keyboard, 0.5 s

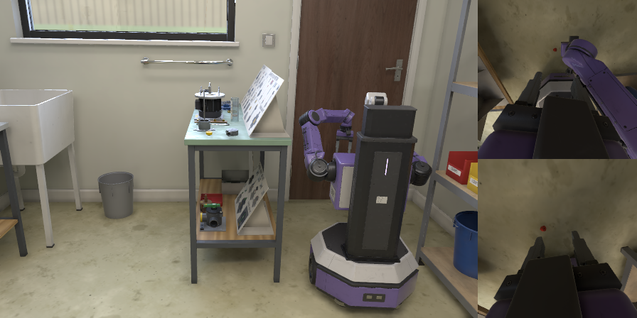R 700 982 2233, 0 100 0, 100 0 -4, 56. L 639 672 2217, 0 100 0, 97 0 -25, 60. Base. Camera 1248, 1 32 95, 100 -2 0

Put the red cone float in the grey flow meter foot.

R> f4 L> f4
